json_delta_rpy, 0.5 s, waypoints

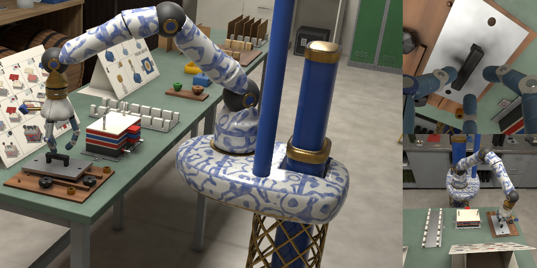R 507 298 937, -2 -1 -100, 6 -100 1, 36, tips 0 -26 147, 23 13 147, -22 13 147. Base. Camera -324 1637 1635, 27 -89 -38, -94 -32 8

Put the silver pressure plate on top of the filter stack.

{"arm": {"position": {"x": -0.2, "y": 0.5, "z": -26.4}, "rotation": {"roll": 0.3, "pitch": 0.3, "yaw": 0.0}, "thumb": {"thumb_x": 0.0, "thumb_y": -0.6, "thumb_z": 0.4}, "index": {"index_x": -0.3, "index_y": 0.6, "index_z": -0.2}, "middle": {"middle_x": -0.1, "middle_y": 0.0, "middle_z": -0.1}}, "base": {"forward": 0.0, "left": 0.2, "turn_left": 0.0}}
